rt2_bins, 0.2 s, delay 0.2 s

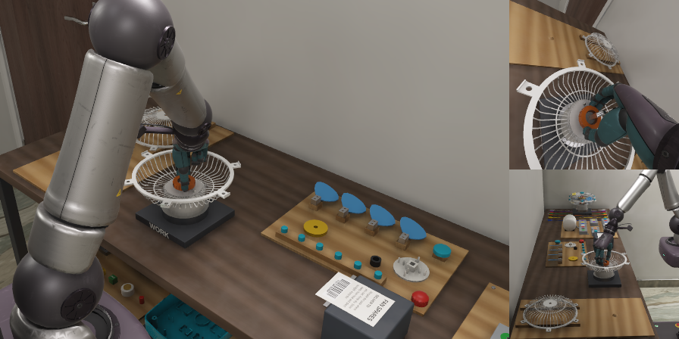R 490 212 107, -1 0 -100, 66 75 0, 39, tips 15 20 124, 24 74 125, 6 73 125, -10 42 56, -22 41 51. Base. Camera -206 -542 751, 67 53 -52, 64 -77 3

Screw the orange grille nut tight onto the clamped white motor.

0 128 129 127 128 129 99 191 128 128 128 128 128 128 128 128 128 128 128 128 128 128 128 128 128 128
